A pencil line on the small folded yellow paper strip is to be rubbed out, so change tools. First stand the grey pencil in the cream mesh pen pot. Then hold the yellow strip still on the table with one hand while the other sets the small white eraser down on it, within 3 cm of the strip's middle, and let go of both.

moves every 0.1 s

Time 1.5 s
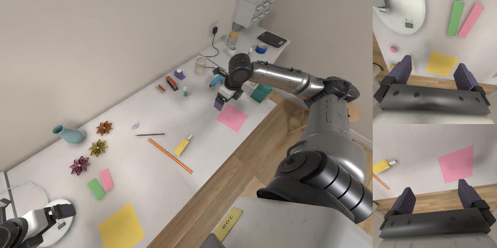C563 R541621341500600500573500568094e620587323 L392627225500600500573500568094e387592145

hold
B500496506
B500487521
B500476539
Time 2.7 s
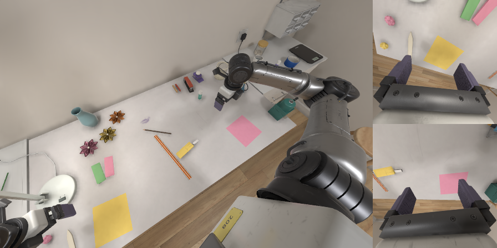C563 R541621341500600500573500568094e620587323 L392627225500600500573500568094e387592145

hold
hold
hold
hold
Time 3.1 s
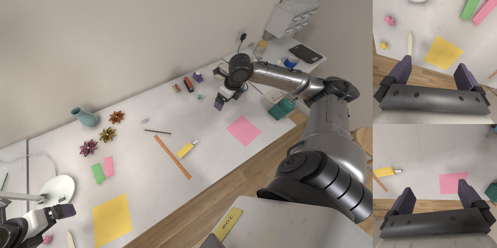C563 R541621341500600500573500568094e620587323 L392627225500600500573500568094e387592145

R488505497501497501460 L511501504502500498500
R475509495502494502460e479529509 L525503508503500496500
R461513492503491503460e469529515 L537504512505500495500
R454515490504490504500e465529515 L543505515506500494500
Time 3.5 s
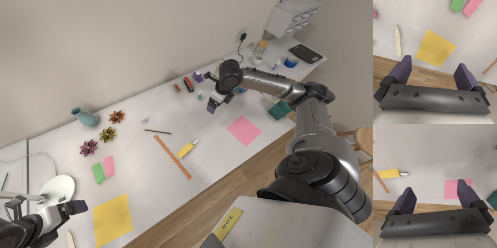C563 R530625339497600503566500575086e612596326 L403628229505600505573492568094e387594147

R451517489504489505460e461526515 L548506517507500493500
R451518488504489505460e460527511 L549506516507500492500
R451517489503489505460 L549505516507500492500
R450517488503488506463 L549505516507500492500
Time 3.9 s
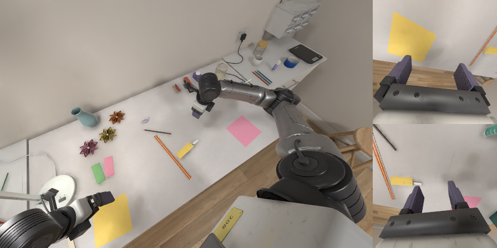C563 R511632335490599507555500583055e595608331 L421631235515598514571480567094e387602153

R450518488503488506500 L548505516507500492500
R451518488503489506500 L548505516507500492500
R451517488503489506500 L548505516507500493500
R451518489502489506500 L546505515507500493500
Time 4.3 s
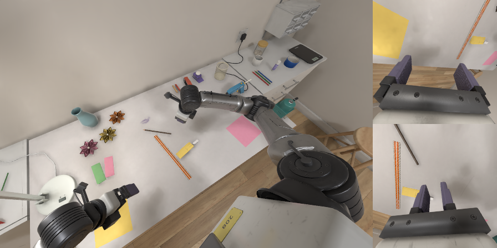C563 R488640329480598509539500592027e577619331 L444633243526593525568464564094e390612164

R454519490502489505500 L537503513506500494500
R458522490502490505500 L526502509504501496500
R464526491502491505500 L514501504
R470529492501492505500 L504500501501500499500
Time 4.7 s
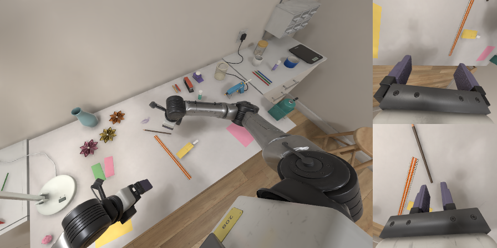C563 R472648325473596508526499596027e563626328 L453634246530591529567458562094e393619171

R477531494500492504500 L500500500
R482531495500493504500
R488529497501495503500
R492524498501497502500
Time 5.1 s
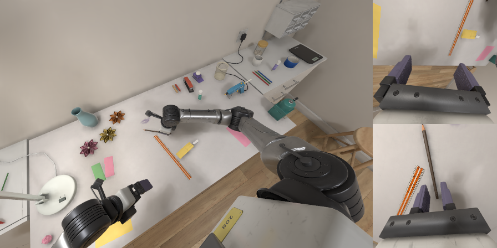C563 R464662323467594506516500599027e560631324 L453634246531590529566457562094e393619170

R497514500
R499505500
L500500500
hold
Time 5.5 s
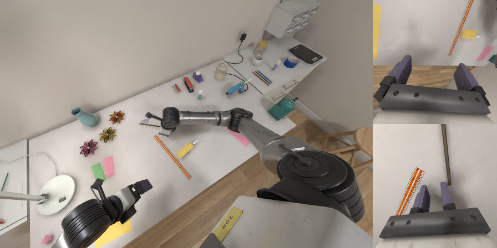C563 R463665323467594506516500599027e559632323 L453634246531590529566457562094e393619170

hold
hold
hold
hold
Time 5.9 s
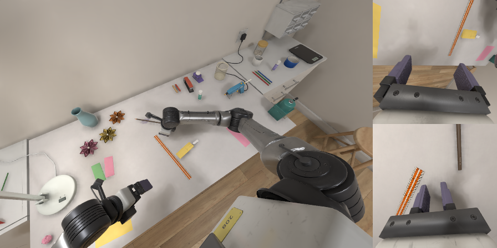C563 R463665323467594506516500599027e559632323 L453634246531590529566457562094e393619170

R492496509
R483492519
R474493529500501501500
R470498534
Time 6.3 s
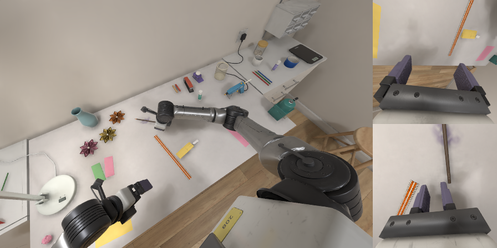C563 R455663332466594506516500599027e554630324 L453634246531590529566457562094e393619170

R474504529500501500500
R481507520
R491507510
R497503504
